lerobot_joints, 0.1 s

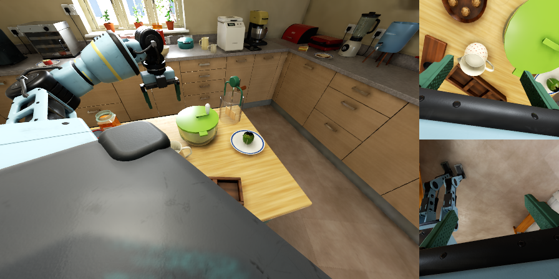R joints 17 103 9 116 -67 107 -151, 285 -459 351, -23 0 -97, 0 -100 0, 110. L joints 81 87 -53 101 -88 105 -94, 365 539 311, 0 0 -100, 95 -32 0, 110. Torso joints 494. Base. Head 42 46. Camera 105 55 619, 52 46 -72, 67 -74 0
{"right_j1.pos": 16.9, "right_j2.pos": 103.0, "right_j3.pos": 8.8, "right_j4.pos": 116.2, "right_j5.pos": -66.6, "right_j6.pos": 106.9, "right_j7.pos": -151.3, "right_grip.pos": 100, "left_j1.pos": 81.4, "left_j2.pos": 86.8, "left_j3.pos": -52.8, "left_j4.pos": 101.3, "left_j5.pos": -88.0, "left_j6.pos": 105.3, "left_j7.pos": -94.2, "left_grip.pos": 100, "t1.pos": 493.9, "forward.pos": 0.0, "left.pos": 0.0, "turn_left.pos": 0.0, "pan.pos": 42.0, "tilt.pos": 46.1}

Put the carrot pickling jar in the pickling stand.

{"right_j1.pos": 17.2, "right_j2.pos": 102.8, "right_j3.pos": 8.7, "right_j4.pos": 116.2, "right_j5.pos": -66.7, "right_j6.pos": 107.1, "right_j7.pos": -151.3, "right_grip.pos": 100, "left_j1.pos": 81.4, "left_j2.pos": 86.8, "left_j3.pos": -52.8, "left_j4.pos": 101.4, "left_j5.pos": -88.0, "left_j6.pos": 105.3, "left_j7.pos": -94.1, "left_grip.pos": 100, "t1.pos": 494.0, "forward.pos": -23.5, "left.pos": 30.4, "turn_left.pos": 1.0, "pan.pos": 41.9, "tilt.pos": 46.1}
